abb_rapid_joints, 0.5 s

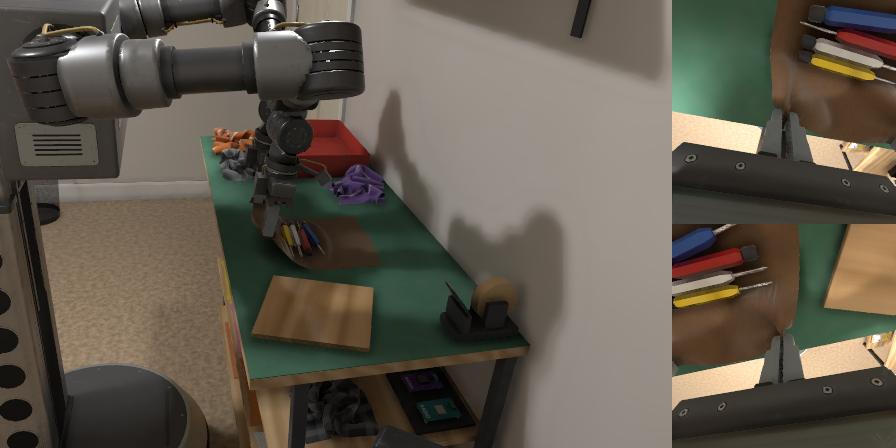R joints 100 16 -114 117 -65 8 10, 401 -118 79, -16 1 -99, -2 -100 0, 2. L joints 103 3 -117 109 -59 13 12, 405 44 79, -16 0 -99, -2 -100 0, 7. Torso joints 676. Base. Camera 212 -1134 608, 28 85 -44, 96 -27 8
T_ROB_R: MoveAbsJ [100.1,15.9,-114.0,116.9,-65.1,8.5,10.1], vmax, fine, tool0;
T_ROB_R: g_MoveTo 2.0;
T_ROB_L: MoveAbsJ [103.1,3.2,-117.5,108.8,-58.6,13.1,12.4], vmax, fine, tool0;
T_ROB_L: g_MoveTo 7.3;
Set_torso [675.7];
Set_base [0.0,0.0,0.0];

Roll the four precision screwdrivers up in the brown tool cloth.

T_ROB_R: MoveAbsJ [101.3,15.1,-114.6,103.3,-66.8,21.3,-1.8], vmax, fine, tool0;
T_ROB_R: g_MoveTo 0.0;
T_ROB_L: MoveAbsJ [103.8,2.2,-118.9,95.3,-60.2,26.5,1.1], vmax, fine, tool0;
T_ROB_L: g_MoveTo 5.6;
